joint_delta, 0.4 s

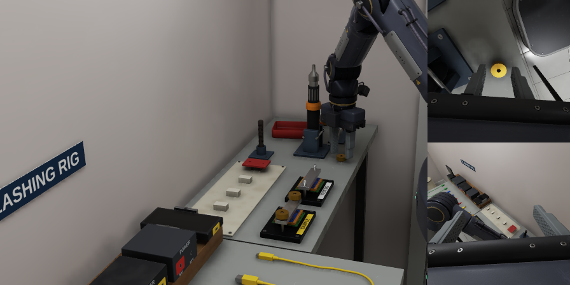R joints 40 -28 33 77 49 83 130, 326 -116 583, 59 70 -41, 77 -64 1, 110. L joints -36 49 6 99 -27 49 121, 379 -71 22, 0 0 -100, -86 50 0, 40. Torso joints 424. Camera 69 1428 619, 38 -86 -35, -92 -39 -5

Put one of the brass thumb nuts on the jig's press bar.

L500514494503496481504500
